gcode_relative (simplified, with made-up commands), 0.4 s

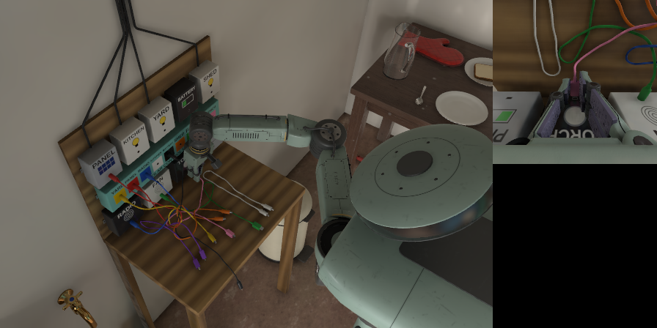R 791 -100 64, 18 0 -98, 1 100 0, 15. Base. Camera 81 568 1250, 39 -51 -77, -80 -60 0

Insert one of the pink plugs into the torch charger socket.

G91 G1 X9.2 Y-0.6 Z-0.2 A0.0 B0.0 C0.0 S0.0
